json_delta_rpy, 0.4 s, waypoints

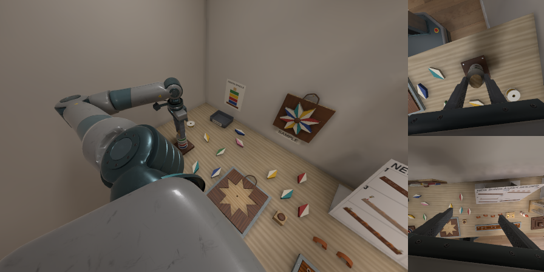R 723 -39 527, 0 0 -100, 0 -100 0, 128. L 250 594 127, 0 0 -100, -5 100 0, 47. Base. Head 60 46. Camera 94 73 658, 35 59 -72, 86 -50 0

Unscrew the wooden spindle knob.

{"right": {"position": {"x": 0.2, "y": 0.2, "z": -0.3}, "rotation": {"roll": 0.0, "pitch": -0.1, "yaw": 0.0}}, "left": {"position": {"x": 0.1, "y": -0.4, "z": -0.4}, "rotation": {"roll": 0.0, "pitch": -0.2, "yaw": -60.9}}, "head": {"pan": -0.1, "tilt": -0.1}}
